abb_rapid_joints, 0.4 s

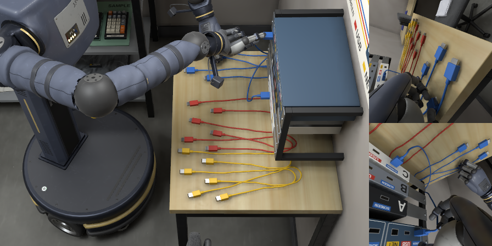R joints 108 12 -111 92 81 -15 -117, 596 173 243, 69 73 3, -32 34 -88, 28, tips 16 17 124, 15 77 125, 6 43 76, -10 41 64, -22 39 58. L joints 68 79 -97 127 43 -28 -9, 453 259 5, 46 17 -87, -35 94 0, 7, tips 17 -31 105, 18 -63 105, 6 -43 71, -10 -40 63, -21 -39 57. Torso joints 647. Camera 886 -827 1394, -26 49 -84, 90 43 -3
T_ROB_R: MoveAbsJ [108.0,12.3,-111.2,91.8,81.1,-15.3,-117.3], vmax, fine, tool0;
T_ROB_R: g_MoveTo 27.7;
T_ROB_R: Set_thumb [15.6,17.3,124.4];
T_ROB_R: Set_index [15.0,77.3,124.6];
T_ROB_R: Set_middle [6.4,42.7,76.1];
T_ROB_R: Set_ring [-10.3,41.1,64.2];
T_ROB_R: Set_little [-21.7,39.3,58.4];
T_ROB_L: MoveAbsJ [68.0,78.7,-96.8,127.1,43.1,-28.0,-9.0], vmax, fine, tool0;
T_ROB_L: g_MoveTo 6.8;
T_ROB_L: Set_thumb [17.3,-31.2,104.8];
T_ROB_L: Set_index [18.1,-62.8,105.5];
T_ROB_L: Set_middle [6.0,-43.1,70.8];
T_ROB_L: Set_ring [-9.8,-40.3,62.9];
T_ROB_L: Set_little [-20.9,-39.0,56.9];
Set_torso [647.3];

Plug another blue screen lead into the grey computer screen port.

T_ROB_R: MoveAbsJ [96.0,22.8,-102.2,102.2,50.1,-15.1,-111.4], vmax, fine, tool0;
T_ROB_R: g_MoveTo 18.6;
T_ROB_R: Set_thumb [14.6,23.3,124.4];
T_ROB_R: Set_index [14.9,71.6,125.5];
T_ROB_R: Set_middle [6.4,43.7,75.1];
T_ROB_R: Set_ring [-10.3,40.1,66.2];
T_ROB_R: Set_little [-21.4,39.4,58.5];
T_ROB_L: MoveAbsJ [67.4,76.0,-95.8,126.9,41.0,-30.2,-6.0], vmax, fine, tool0;
T_ROB_L: g_MoveTo 15.0;
T_ROB_L: Set_thumb [17.3,-25.3,107.2];
T_ROB_L: Set_index [16.6,-67.0,108.1];
T_ROB_L: Set_middle [6.0,-43.9,74.5];
T_ROB_L: Set_ring [-9.9,-40.4,65.6];
T_ROB_L: Set_little [-21.0,-39.0,59.7];
